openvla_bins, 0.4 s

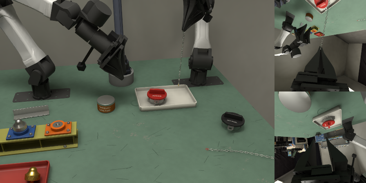R -51 -56 898, 76 61 23, 17 -53 83, 36. L 151 -201 869, -62 77 -13, 66 43 -61, 2. Camera 541, 1 -85 -52

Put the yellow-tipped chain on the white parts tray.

128 128 129 128 127 128 121 130 137 133 130 131 130 0
